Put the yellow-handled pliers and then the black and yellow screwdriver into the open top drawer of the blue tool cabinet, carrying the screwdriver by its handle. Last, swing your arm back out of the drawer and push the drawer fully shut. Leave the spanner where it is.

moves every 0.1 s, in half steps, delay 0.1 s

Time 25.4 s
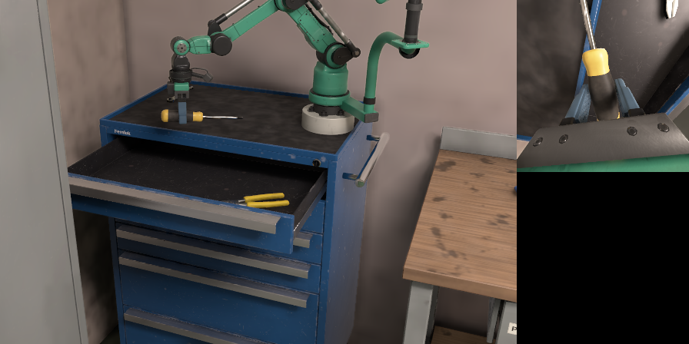C524 R454630619500600500509500400033

R518574429498512500500
R510598459498508500500
R505610482
R502614494
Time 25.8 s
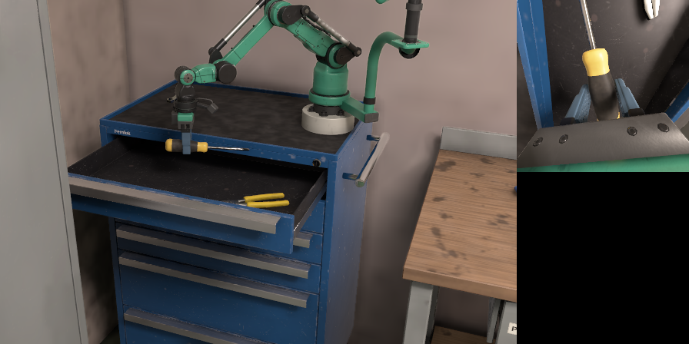C524 R457650609500600500502500400033

R500600500
R500582502
R500556502
R500534500
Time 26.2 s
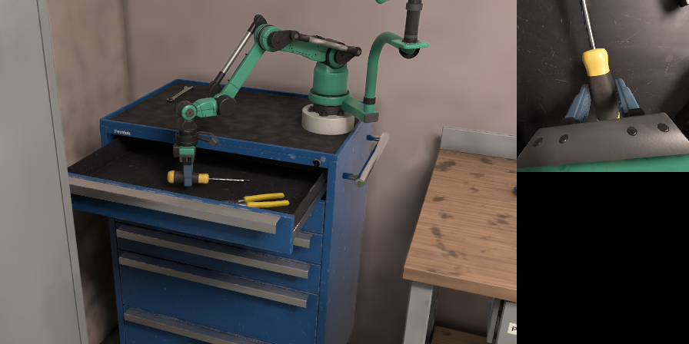C524 R457666609500600500502500400033

R500520500
hold
hold
R500500500
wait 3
R500500500500500500520
hold
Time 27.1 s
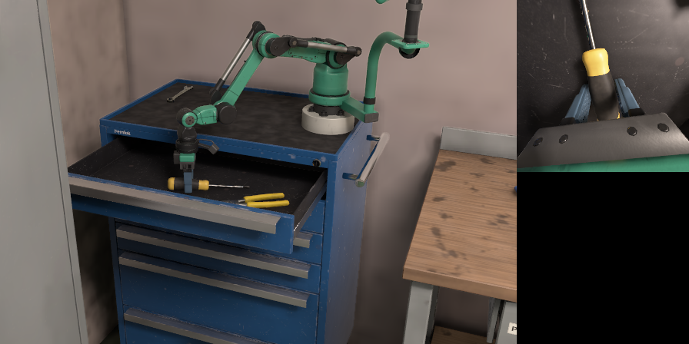C524 R457669609500600500502500400033

hold
hold
hold
R500486500500498500500
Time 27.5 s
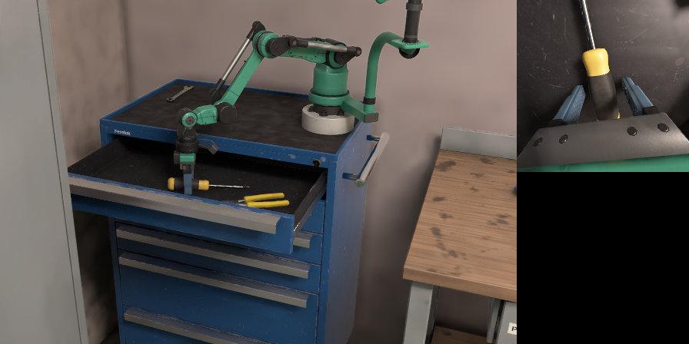C524 R457669609500600500502500400053

R500466500500496502500
R500436494498490506500
R503412484494484508500
R512414463491476512500
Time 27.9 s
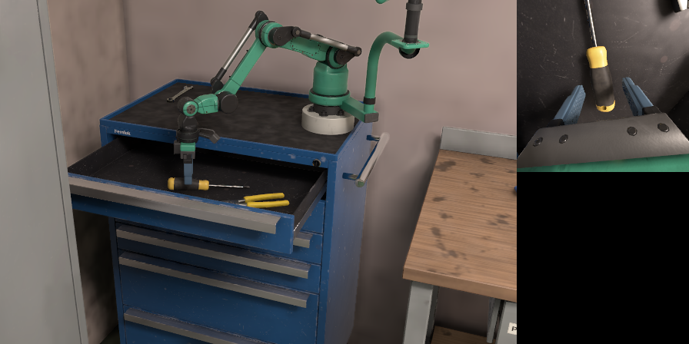C524 R457660608497600498507499400053

R524428441489470513500
R531456424489466515500
R533476414489466517500
R535488410489466517500
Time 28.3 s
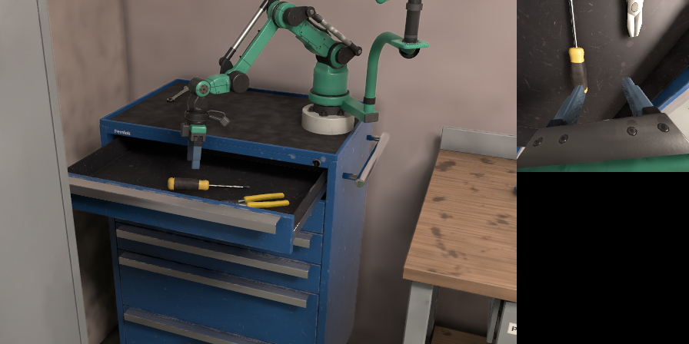C524 R463647595489599489529493405053

R535490412489466515500
R535490410489466515500
R535490410487466517500
R535490410487466517500
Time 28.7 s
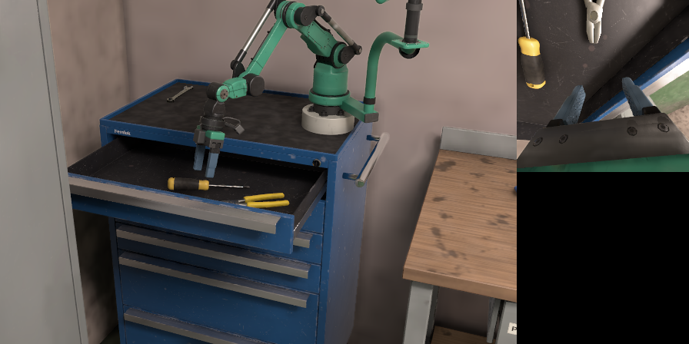C524 R471645574480595476555491417053

R535490410487466515500
R537490408489466515500
R537490410489466515500
R539488410489466517500
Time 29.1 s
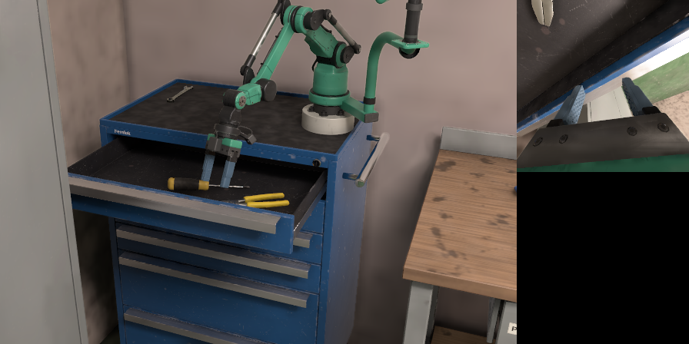C524 R478643558477591465573492432053

R537490412487466517500
R537492408487464515500
R537500410489466515500
R532528426491472514500
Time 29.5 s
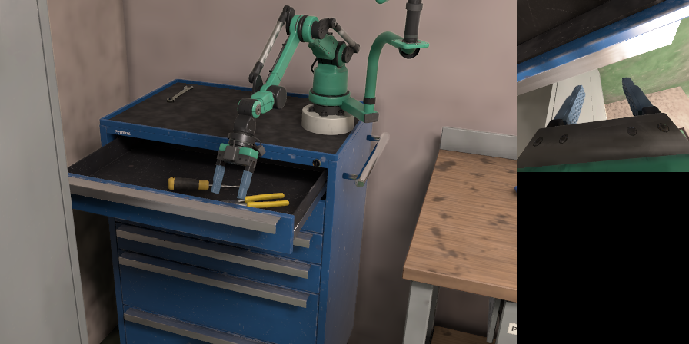C524 R486641539478585452588496453053

R523560449493480510500
R512566473496488506500
R505552490498496502500
R502530498
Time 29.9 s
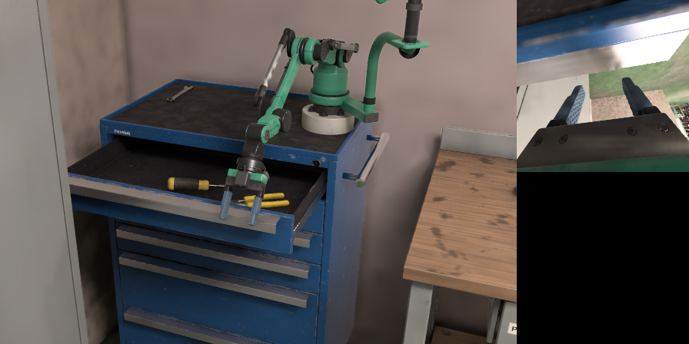C524 R490651529479581445593500464053

R500512502
R500502502
hold
hold
R502500506502500498500
